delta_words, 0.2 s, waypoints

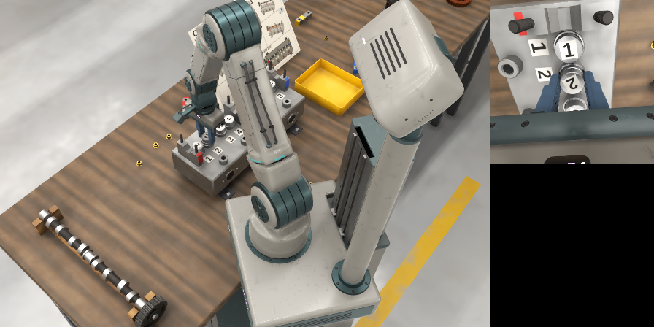R -112 1163 986, 1 100 -1, -76 1 65, 31. Base. Camera 1312, 0 80 61, 100 0 0

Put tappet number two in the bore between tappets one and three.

R down 5 tipaway 0 close 10 B500500500
